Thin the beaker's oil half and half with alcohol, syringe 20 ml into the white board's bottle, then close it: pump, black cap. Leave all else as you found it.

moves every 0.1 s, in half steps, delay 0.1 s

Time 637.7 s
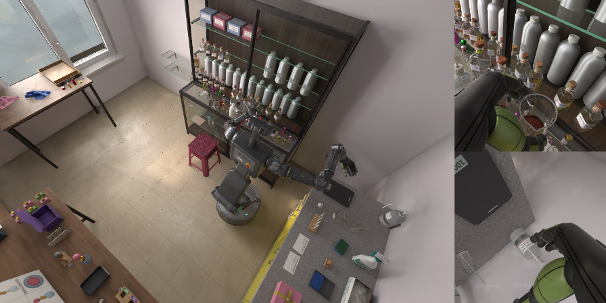C556 R737835421514533407577555531096t515488623i521606624m504606625r487607622l472604602e673822399 L597855605568569524534499406044t515484624i523425625m506425625r490457556l478458551e526882578

B509499451
B510499446
B511499443
L497498500501500499500 B512499439
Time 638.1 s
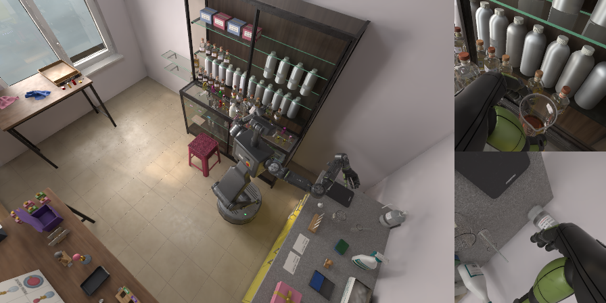C556 R730835396499533406581555519096t515488623i521606624m504606625r487607622l472604602e664822384 L622855600571569513519499402044t515484624i523425625m506425625r490457556l478458551e548882585

B513499435
B513498431
B514498429
B514498426
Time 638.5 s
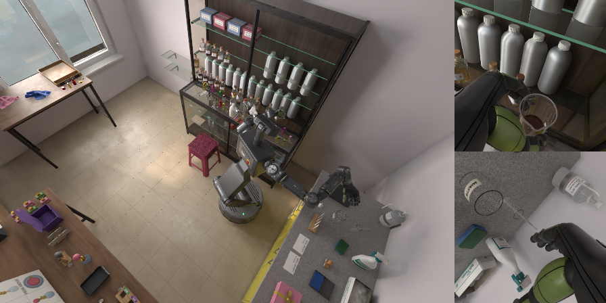C556 R716835365480533408583555501096t515488623i521606624m504606625r487607622l472604602e648822368 L652855588572569498498500400044t515484624i523425625m506425625r490457556l478458551e576882588

B515498424
L496498501 B515498421
B516499419
B516499418
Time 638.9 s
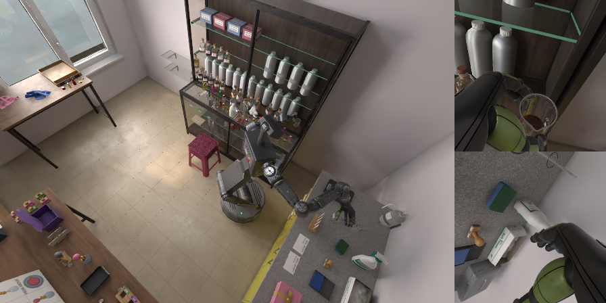C556 R691835335458533416581555481096t515488623i521606624m504606625r487607622l472604602e627822353 L683855566570569481474500403044t515484624i523425625m506425625r490457556l478458551e609882584

B516498417
B516497416
B516498415
B516498414
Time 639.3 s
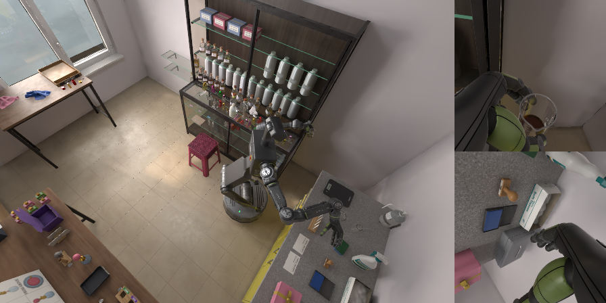C556 R658835310438533429574555461096t515488623i521606624m504606625r487607622l472604602e601822344 L709855535563569464450500413044t515484624i523425625m506425625r490457556l478458551e642882572

B517498414
B517498415
B516498416
B516498417
